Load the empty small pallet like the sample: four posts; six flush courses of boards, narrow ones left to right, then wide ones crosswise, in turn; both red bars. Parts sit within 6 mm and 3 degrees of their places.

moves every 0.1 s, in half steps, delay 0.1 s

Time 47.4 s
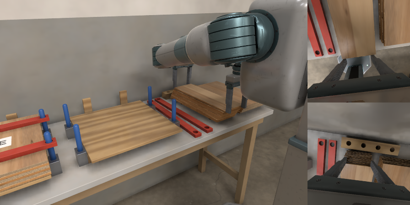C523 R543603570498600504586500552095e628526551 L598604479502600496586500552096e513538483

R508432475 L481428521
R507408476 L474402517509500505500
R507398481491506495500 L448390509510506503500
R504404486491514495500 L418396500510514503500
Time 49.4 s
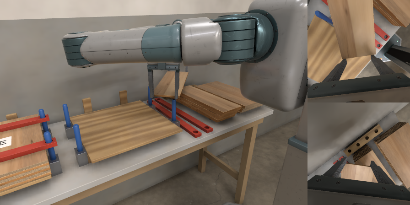C523 R536580568501600504596500472096e618513549 L505581466500600496596499472097e446518406

R455498427491528504500 L367492521510528499500
R453498423492528505500 L368492522510528499500e493492426
R446496419492528505500 L368494522510526499500e495486439
R442498417492528505500 L370494523510526499500e498492452
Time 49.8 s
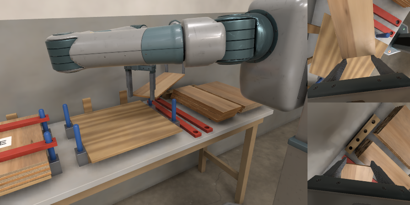C523 R530581560502600504588500453096e613513547 L481581467500600496588498453097e445516391

R437498414492526505500 L373494522510526499500e499498462
R433496413492526505500 L373492522510526499500e500496477
R427498408491526507500 L374494520508526498500
R422496407491526507500 L375494519508526498500
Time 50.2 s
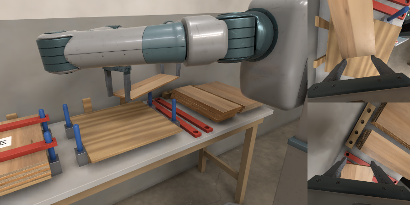C523 R522581550503600503578500438096e604514543 L456582467499600497578498438097e445515385

R417494404493526508500 L376492517508526498500
R411494403493524508500 L377492515508524498500
R406494400493524508500 L379492512505524499500
R403494401493524508500 L380494510505524499500
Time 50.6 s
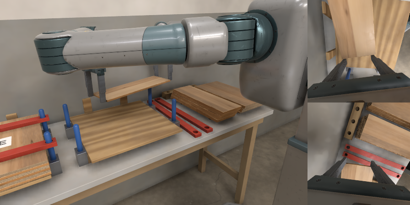C523 R510581538503600503567500425096e591514535 L431582467499600497567499426097e445515385

R401494401495522509500 L386494507507522497500
R404494408495520509500 L399494505507520497500
R418494423495516509500 L424494506507516497500
R435494438495512509500 L451494508505512499500
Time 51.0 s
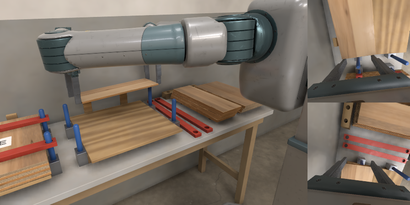C523 R496581525504600502556500417096e578514523 L408582465499600498556499417097e445515389

R457494456495508509500 L483494513504508498500
hold
hold
hold
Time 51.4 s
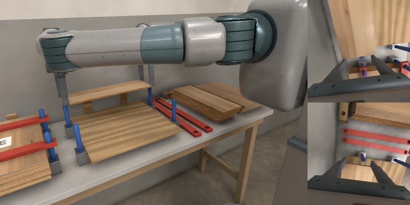C523 R491581521504600502553500415096e574514520 L401582464498600498553499415097e445515391

hold
L523494516506502494500
hold
hold
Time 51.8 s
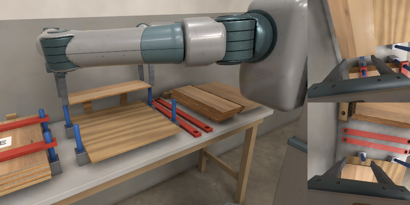C523 R491582521503600502553500415096e574514520 L401582464498600498553500415097e445515391

hold
R488508481496504507500 L523508523
R490526482 L522526525506504494500
R491558483 L521558524
R490584485496504507500 L519584518503504495500
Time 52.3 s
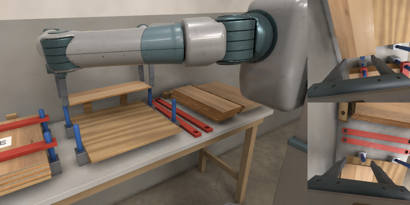C523 R491585521503600502552500415096e575517520 L401585465498600498553500415097e445517392

R490602485 L518604513e505542524
R490604485496502507500 L515606509e507542520
R492586486 L515588509505502496500e506536517
R491562488 L515564509
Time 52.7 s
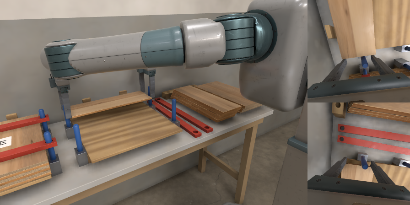C523 R491603521503600501552500415096e575527518 L401603465498600498552499415097e445524394

R491536492 L512536514
R488520497 L510518518
R488508497 L510508518
R490504494 L511506516
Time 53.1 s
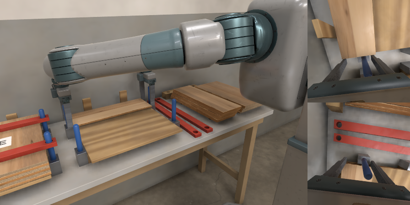C523 R491610521502600501552500415096e574530517 L400610466498600499552500415097e446526396

hold
hold
hold
R504494498 L505494503
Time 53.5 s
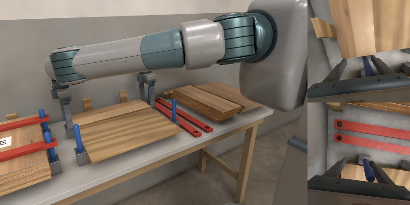C523 R490611522502600501552500414096e574531516 L400611467498600499552500415096e446527396

R512488503 L495488497
R516464505 L491464495
R515436506 L492434493501500498500
R509402501 L499400497
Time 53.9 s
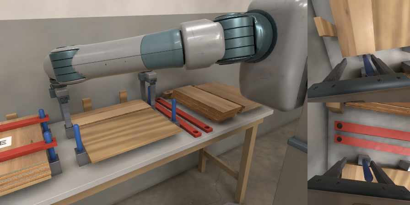C523 R492606523500600500551500414096e577528521 L398606466500600500551500414096e446525396

R507380500 L504380500
R511372504 L513372505
R524380514500498500500 L526380511500498500500
R555418540498496499500 L561416527500496500500
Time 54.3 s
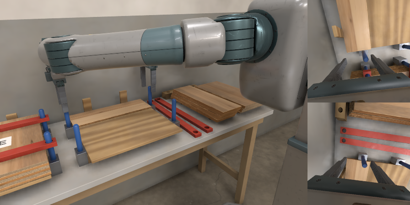C523 R493585524500600500552500414096e579516525 L400586467500600500552500414096e445517394

R583458561498494499500 L595458540500494500500
R602490579498490499500 L622488545498490499500
R604500583500486500500 L632498541498486499500
R600500583500482500500 L636498530500482500500e500502500
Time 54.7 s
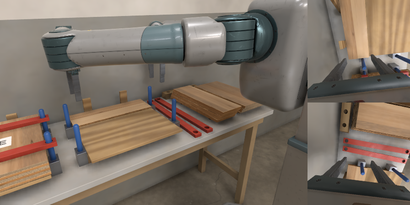C523 R509581536500600500556500417096e594514537 L418581474499600500556500417096e445516393

R592498580500480500500 L638500519501480498500e500502500
R583498580500478500500e570508539 L638500510501478498500
R578500577498476499500 L640500504499476497500e500504500
R570502574499474497500 L640500499499474497500
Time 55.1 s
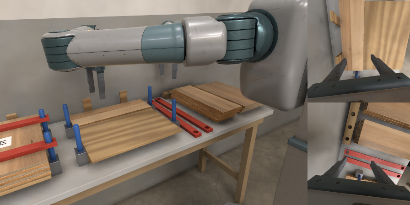C523 R523581550500600500567500425096e609514545 L441581477499600500567501425096e445516392

R562498572501472498500 L640498495499472497500
R555498568500470500500 L641500491501470498500
R549498562500470500500 L640500488501468498500
R544498559500470500500 L641500486501468498500
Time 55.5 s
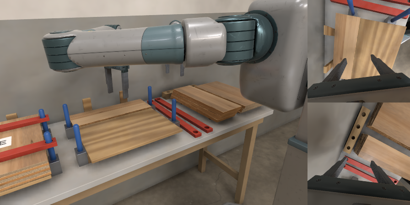C523 R533581562500600500579500439096e618514549 L465581476499600500579501438096e445516393

R538500553500470500500 L641500486499468497500
R533500550500468500500 L639500485499468497500e505502550
R529500545502468501500 L639500485499466497500
R524498542502466501500 L639500485499466497500
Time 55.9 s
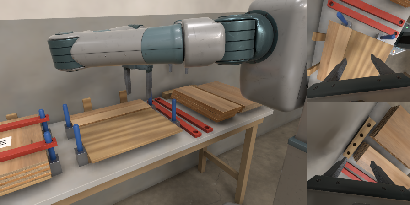C523 R539581572500600499589500455096e622514550 L489581473499600500589501455096e446517401

R520498537502466501500 L640500488499466497500
R516498533500466500500 L640498488498466499500
R511498528500466500500 L639498490500466500500
R510498522500466500500 L638498491500466500500
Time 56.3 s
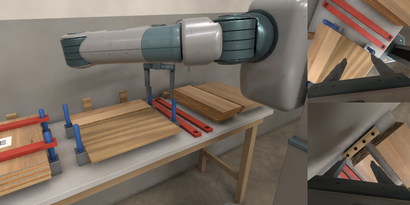C523 R542581578500600500597500474096e623514551 L513581471499600500597501474096e449519417

R506498517500466500500 L640500492501466498500e547510621
R505498512502466501500 L639500494499464497500
R502500508502466501500 L639500497499464497500
R501500503502464501500 L637500500498464499500
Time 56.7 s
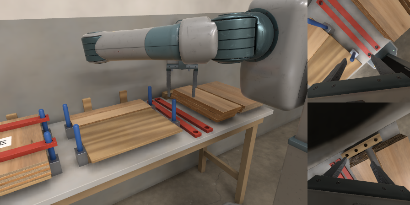C523 R542581581500600500600500495096e623513551 L537582471500600500600500495096e459521440

R500500500501464498500 L638498503500464500500
R497498493501464498500 L639498506500462500500e606506631
R497498489500464500500 L639498508501462498500
R496498484500462500500 L637500512501462498500
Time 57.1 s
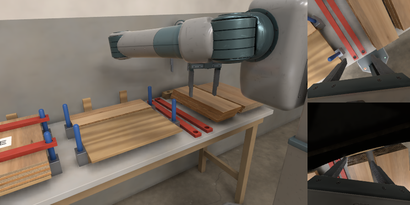C523 R542582580500600500598500518096e622514550 L561582472499600500598501518096e478522464

R496500479500462500500 L635502515501462498500
R495508474500462500500 L635510520501462498500
R497518470500464500500 L629518521501462498500
R499538471500466500500 L618536521501466498500
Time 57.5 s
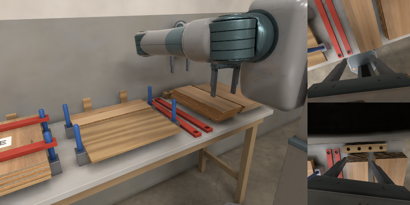C523 R541583577500600500592500540096e622514550 L585583475499600500592501540096e502525480

R500552472500472500500 L597552521501472498500
R501556479500482500500 L564558515501482498500
R499548486500490500500 L533550508501490498500
R498530492 L511530502
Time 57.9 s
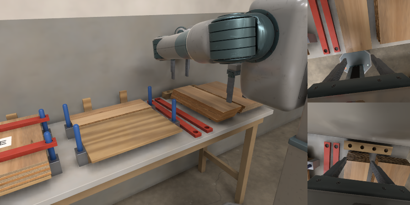C523 R541592573500600500586500552096e623520550 L598592479500600500586501552096e515532485

hold
L499502497
L499500497500500500500
hold
hold
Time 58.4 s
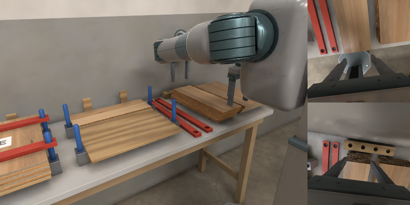C523 R541594573500600500585500552096e623521550 L598594479500600500585500552096e515533485

hold
R499512497 L499512497
R500530496 L499530497
R500552496 L498552496
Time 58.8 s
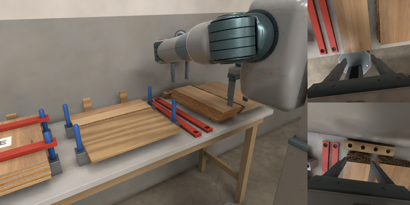C523 R541596573500600500585500552096e622522550 L599596479500600500585500552096e515535484

R500560496 L497562498
R501550494 L496550500
R503532490 L495532501
R505512487 L494514506
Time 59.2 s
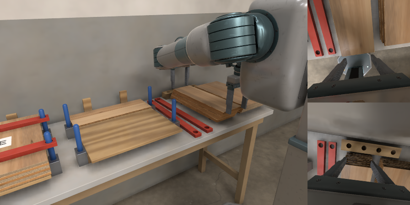C523 R541606572500600500585500552096e622527549 L598606479500600500585500552096e514541482

R507502484 L492504509
R511498478 L488500516
R514498476 L485498521e477486496
R513498475 L486498520
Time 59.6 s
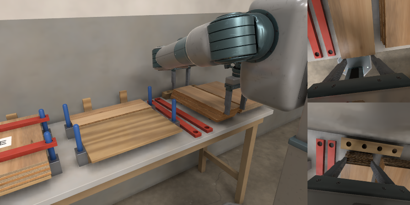C523 R542606571499600502586500552096e625527550 L597606480501600498586500552096e512541482

hold
hold
L485498521
hold
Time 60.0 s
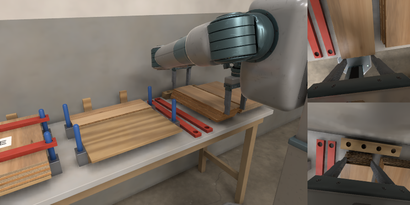C523 R542605571498600504586500552096e626527551 L597606480502600496586500552096e512540482

R511500474 L485496521
R511488474 L485482521
R511470474 L485464521
R508438475 L485430521
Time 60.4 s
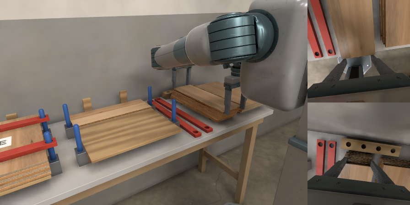C523 R542603571498600504586500552096e627525551 L597604480502600496586500552096e512539482

R508410475 L479404520
R503392479491502495500 L461386514509502505500
R501392482491508495500 L438386507510508503500
R494418487491516495500 L404412501510516503500
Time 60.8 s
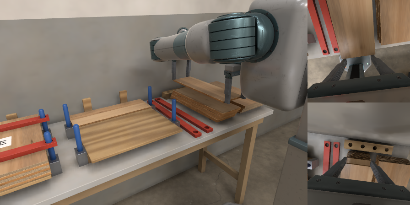C523 R542586572498600504587500549096e626516552 L594587479502600496587500549096e509528483

R486448489490522497500 L378442495510520503500
R482478487490526497500 L360472493510524503500
R483494485490526497500 L355486493510526503500
R484500479490528497500 L355492493510528503500
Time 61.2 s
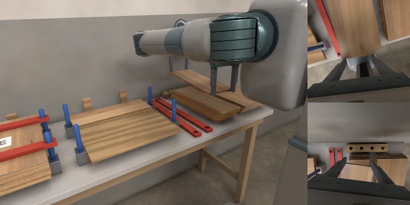C523 R538580575498600505594500533096e622513550 L573581475502600495594500533097e489523472

R483500474490528497500 L357492494510526503500
R483500466489528498500 L357494494511526504500
R480500463489526498500 L358494497512526503500e385486364
R482500457489526498500 L359494498511526502500e396482359
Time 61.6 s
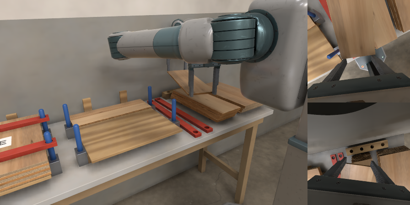C523 R535580575499600504599500514096e618513549 L549581470501600495599500514097e468522452

R479500453491526499500 L361494499511526502500
R479500446491526499500 L362494497511526502500
R476500442490526501500 L364492498511526502500
R476498435490526501500 L364492498511526502500
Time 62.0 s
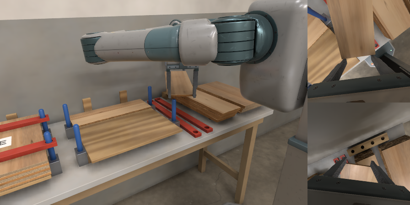C523 R532580571500600504600500494096e615513548 L525581466501600495600499494097e453520426

R474500431490528501500 L366492499511526502500e454484354
R473498424492528502500 L367492497512526500500
R472498418492528502500 L369492497512526500500
R469498412492528502500 L370494495510528499500
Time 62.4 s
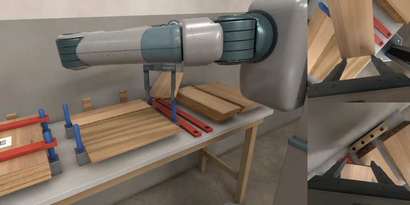C523 R529580564501600504597500474096e613513547 L502581461500600496597498474097e446518401

R467498406491528504500 L370494495509528501500
R465498398491528504500 L371494493509528501500
R464498392491528504500 L374492493509528501500
R462498384491528504500 L375492491510528499500e504490419
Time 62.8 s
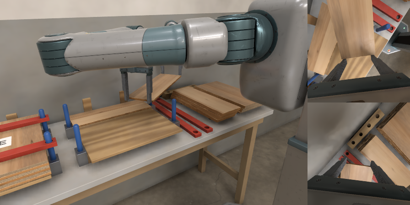C523 R525581552502600504590500456096e609514545 L478581457500600496590498456097e445517382

R459498378491530504500 L377492487510530499500e506490427
R457496369492530505500 L378494486510530499500e507488434
R455496361492530505500 L383494482508530498500
R451496355491530507500 L385494478508530498500
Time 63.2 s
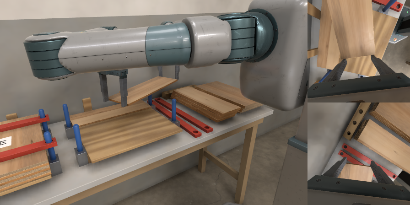C523 R520581535503600504579500438096e603514542 L454582451499600497579498438097e446515369

R448496348491530507500 L389492476508530498500
R449496344491530507500 L397494474508530498500
R449494344493530508500 L405494472507530497500
R450494349493528508500 L419494473507528497500
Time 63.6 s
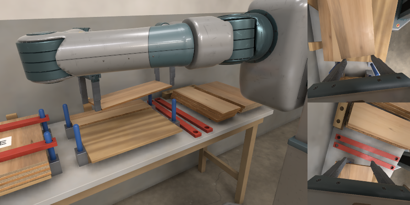C523 R513581512503600503565500424096e592515536 L432581444499600497565499424097e448514361

R452494362493524508500 L434494475507524497500
R460494388493520508500 L457496482507520497500
R468494413492514509500 L477496491505516496500
R475492443492510509500 L498496503
